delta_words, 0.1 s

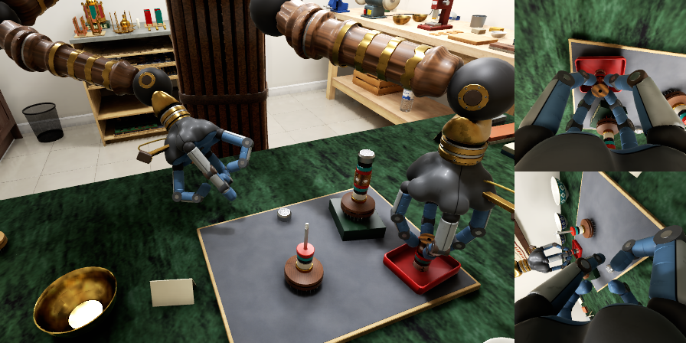R -70 404 537, 57 62 -54, 13 58 80, 15, tips 0 0 178, 35 0 132, 0 34 132, -34 0 132. L 297 442 427, 0 100 0, -31 0 -95, 28, tips 0 23 179, 24 0 179, 0 -24 179, -24 0 179. Base. Camera 527, -2 55 83, 100 3 0

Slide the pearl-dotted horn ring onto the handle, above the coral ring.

R right 0 tipaway 0 close 1i500500500m500500500r500500500 L up 16 tipaway 0 close 15t500496498i492500497m500506497r507500496 B500500500
